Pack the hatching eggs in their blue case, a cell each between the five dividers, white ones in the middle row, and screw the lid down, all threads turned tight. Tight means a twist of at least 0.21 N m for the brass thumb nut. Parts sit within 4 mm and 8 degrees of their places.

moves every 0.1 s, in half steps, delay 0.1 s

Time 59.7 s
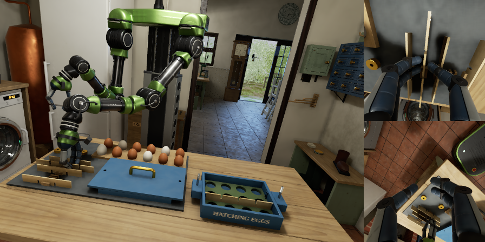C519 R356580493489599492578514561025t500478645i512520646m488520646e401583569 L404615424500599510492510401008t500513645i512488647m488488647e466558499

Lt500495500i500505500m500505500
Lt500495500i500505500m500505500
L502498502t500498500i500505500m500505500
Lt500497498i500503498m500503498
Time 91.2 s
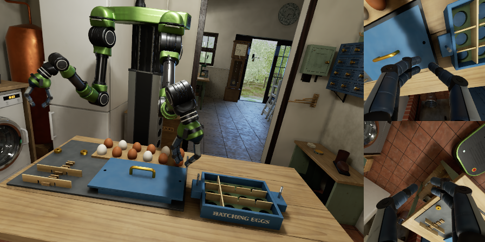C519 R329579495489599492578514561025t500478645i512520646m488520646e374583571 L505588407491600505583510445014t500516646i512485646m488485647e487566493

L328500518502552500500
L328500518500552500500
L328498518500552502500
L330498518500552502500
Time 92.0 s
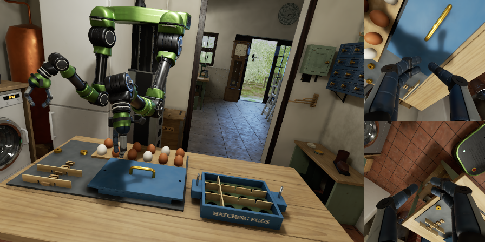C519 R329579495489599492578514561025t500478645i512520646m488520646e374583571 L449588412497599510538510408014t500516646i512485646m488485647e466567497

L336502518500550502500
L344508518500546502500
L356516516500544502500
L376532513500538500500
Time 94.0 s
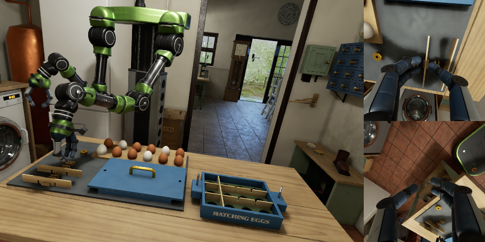C519 R329579495489599492578514561025t500478645i512520646m488520646e374583571 L405601416501599511492511401014t500516646i512485646m488485647e451563498

L490510502
L476522502498500500500
L464534502
L458540504
L466542502
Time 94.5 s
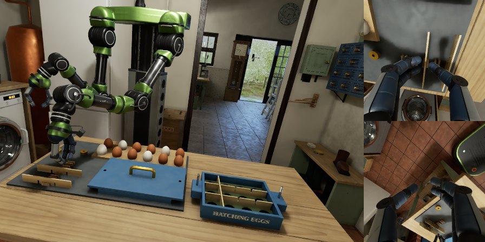C519 R329579495489599492578514561025t500478645i512520646m488520646e374583571 L401605416501599511492511401014t500516646i512485646m488485647e449562498

L476540502
L488538502
L496532502
L500522502
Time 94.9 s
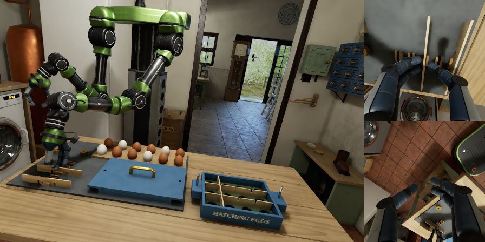C519 R329580495489599492578514561025t500478645i512520646m488520646e374583571 L397612416501599510492511401014t500516646i512485646m488485647e448561498

hold
hold
hold
hold
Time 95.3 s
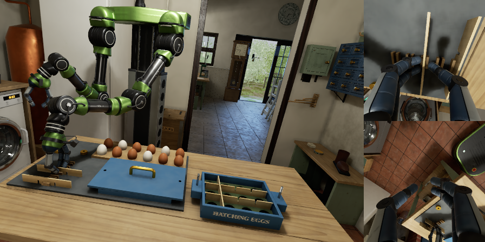C519 R329580495489599492578514561025t500478645i512520646m488520646e374583571 L396614416501599510492510401014t500516646i512485646m488485647e448561498

L502500502t500495499i500504500m500505499
Lt500494499i500505500m500506499
Lt500494500m500506500
L500500502t500495500i500505500m500505500
Lt500496500i500505500m500504500
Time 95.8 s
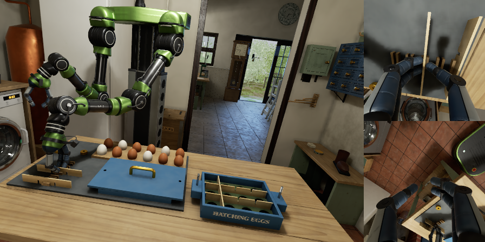C519 R329580495489599492578514561025t500478645i512520646m488520646e374583571 L396615416501599510492510401003t500511645i512490646m488490647e448561498

Lt500499500i500505500m500501500
Lt500496499i500502499m500503499
L502500500t500490495i500506496m500508496
Lt500484492i500510494m500512494
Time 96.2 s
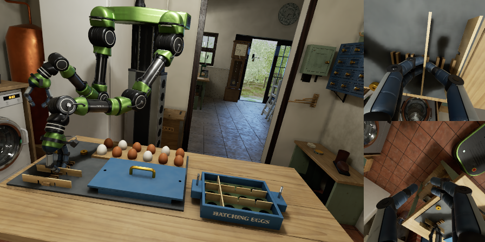C519 R329579495489599492578514561025t500478645i512520646m488520646e374583571 L396615416501599510492510401001t500509646i512492647m488491647e448561498

L502496500i500512494m500513494
L502474502
L502446502
L506414502
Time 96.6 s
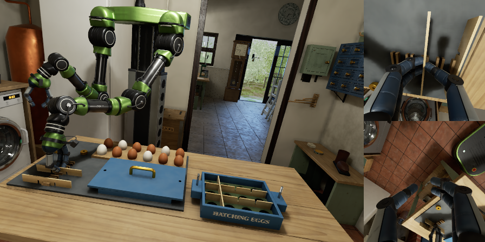C519 R329580495489599492578514561025t500478645i512520646m488520646e374583571 L396613416501599510492510401000t500508645i512492646m488492646e448561498

L516394502500496500500
L548392499500488500500
L582402495500480500500
L616428493502470500500
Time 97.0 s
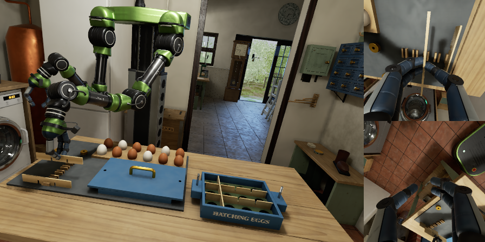C519 R329580495489599492578514561025t500478645i512520646m488520646e374583571 L400597416501600510496510401000t500508645i512492646m488492646e449561497

L640452490502464498500
L656474488502460498500
L666486488500458498500
L670494488502456498500
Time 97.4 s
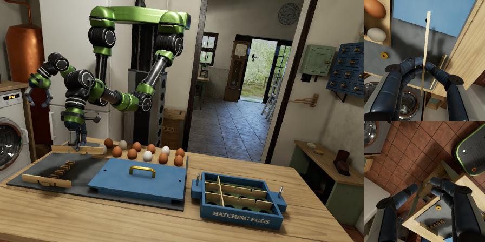C519 R329579495489599492578514561025t500478645i512520646m488520646e374583571 L423589414499599510516510402000t500508645i512492646m488492646e459565497

L670496490502456498500
L668498488502454498500
L660500490500458496500
L616500493500470498500
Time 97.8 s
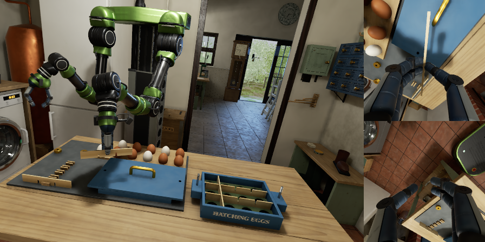C519 R329579495489599492578514561025t500478645i512520646m488520646e374583571 L451588412496599510540511409000t500508645i512492646m488492646e469567497

L564498497500484498500
hold
hold
hold
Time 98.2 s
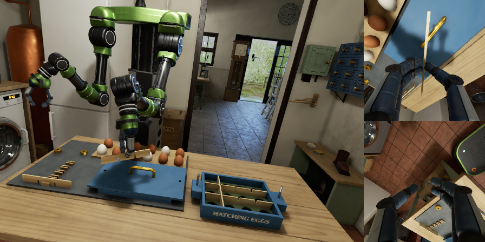C519 R329579495489599492578514561025t500478645i512520646m488520646e374583571 L462588411496599510549511414000t500508645i512492646m488492646e472568497

hold
hold
L554498497500486500500
L608498493500472498500
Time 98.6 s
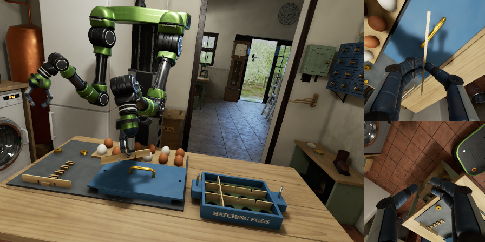C519 R329579495489599492578514561025t500478645i512520646m488520646e374583571 L462588411496599510549510414000t500508645i512492646m488492646e473568497

L652498490500460498500
L666498488502456498500
L670498488502456500500
L670498488502456498500
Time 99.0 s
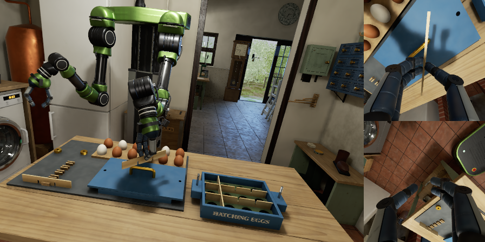C519 R329579495489599492578514561025t500478645i512520646m488520646e374583571 L486588409495599510567511427000t500508645i512492646m488492646e482567494

L668498490500456498500
L668498490500456498500
L668498488500456498500
L668498488500456498500
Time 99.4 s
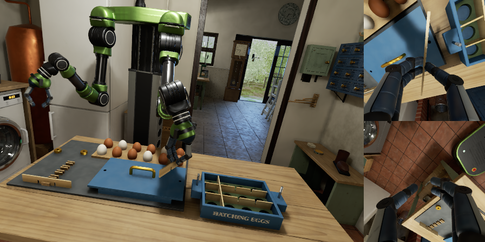C519 R329579495489599492578514561025t500478645i512520646m488520646e374583571 L514589406493599509583511446000t500508645i512492646m488492646e493563490

L666498490502456498500
L662498490502458498500
L652504490500460498500
L638510492500464498500
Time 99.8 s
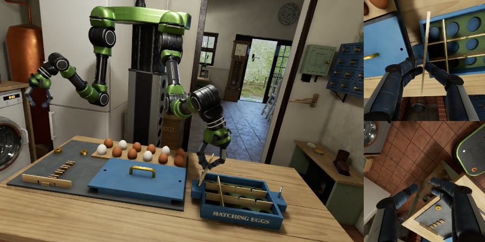C519 R329579495489599492578514561025t500478645i512520646m488520646e374583571 L541589404491599508594511468000t500508645i512492646m488492646e506554483

L620518495500468498500
L602526495500472498500
L576536497500480498500
L552544499500486498500
